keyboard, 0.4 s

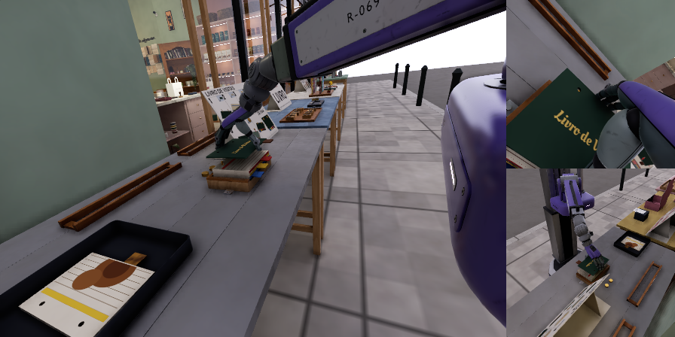R -73 210 668, 4 99 10, -93 0 37, 93, tips 15 -22 117, 21 115 113, 4 115 117, -12 114 114, -28 105 96. Base. Camera 1107, -5 39 92, 99 12 0

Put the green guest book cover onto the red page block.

> d4 f14 w1 thumb 0 -1 0 ring -1 1 0
